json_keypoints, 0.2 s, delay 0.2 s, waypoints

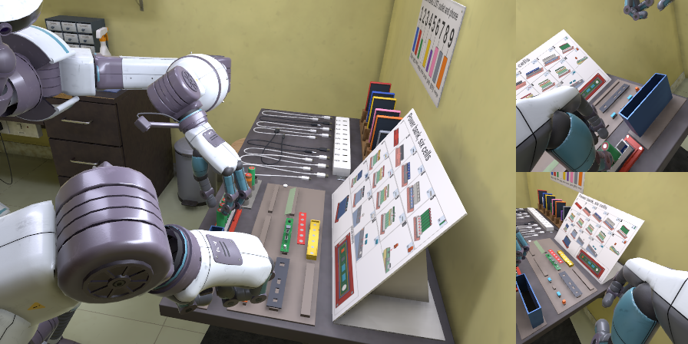R 755 -355 169, -17 25 -95, 85 52 -1, 11, tips 24 36 133, 26 80 135, 9 54 92. L 664 -34 93, 5 -3 -100, -94 34 -6, 21, tips 21 -37 153, 30 -79 154, 5 -79 155. Base. Camera 855 -712 578, -14 86 -50, 98 18 4
{"right": {"points": [775.2, -385.9, 283.3, 742.1, -363.5, 169.1, 768.4, -347.3, 168.8], "thumb": [24.0, 35.9, 133.5], "index": [25.9, 80.2, 135.4], "middle": [8.7, 54.1, 92.4]}, "left": {"points": [657.6, -30.3, 212.9, 644.6, -26.8, 91.9, 683.3, -41.0, 94.4], "thumb": [20.9, -37.5, 153.1], "index": [29.5, -79.0, 154.4], "middle": [5.5, -79.3, 154.7]}, "base": [0.0, 0.0, 0.000]}

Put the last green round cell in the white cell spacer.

{"right": {"points": [774.6, -385.9, 282.7, 741.8, -363.0, 168.5, 768.8, -346.7, 168.4], "thumb": [24.0, 35.0, 133.0], "index": [25.8, 80.3, 135.5], "middle": [8.7, 54.3, 91.9]}, "left": {"points": [666.6, 30.2, 222.3, 650.7, 30.9, 101.4, 693.4, 26.1, 103.4], "thumb": [21.0, -35.9, 153.1], "index": [30.4, -79.3, 154.5], "middle": [6.2, -80.8, 154.7]}, "base": [-0.3, -0.4, 0.000]}
